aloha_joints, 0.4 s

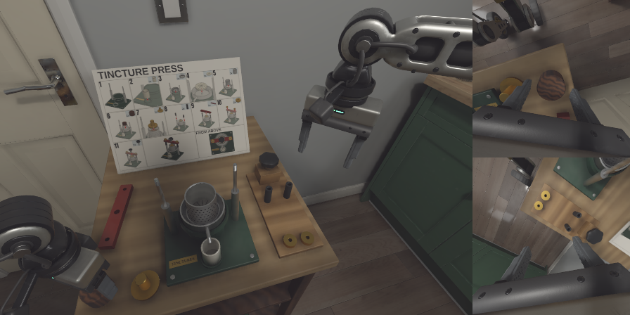R joints 105 64 -102 113 -83 89 -86, 400 -277 1017, 0 0 -100, 71 71 0, 78. L joints 77 55 -104 122 -110 74 -140, 339 202 847, -1 0 -100, 51 86 0, 72. Torso joints 438. Base. Camera 120 -21 1317, 71 -19 -68, -26 -97 0
[1.336, 0.956, -1.810, 2.121, -1.919, 1.285, -2.440, 0.66, 1.835, 1.113, -1.772, 1.976, -1.450, 1.558, -1.503, 0.71, 0.438, 0.000, 0.000, 0.000]

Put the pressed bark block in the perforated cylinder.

[1.329, 0.953, -1.814, 2.115, -1.926, 1.279, -2.440, 0.66, 1.835, 1.113, -1.772, 1.976, -1.450, 1.558, -1.503, 0.71, 0.438, 0.000, 0.000, 0.000]
